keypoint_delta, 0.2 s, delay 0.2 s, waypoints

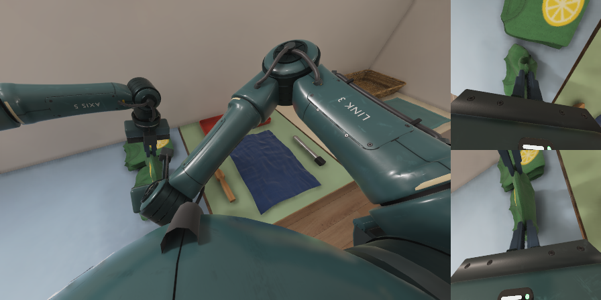R -188 384 203, -47 72 52, 87 26 42, 7. L -250 381 330, -26 96 -6, 86 26 43, 7. Base. Head -12 48. Camera 508, 0 74 67, 100 0 0

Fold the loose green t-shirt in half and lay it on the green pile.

R469459491506503500498501496 L469460491498499496506501500 B500500500 E498499
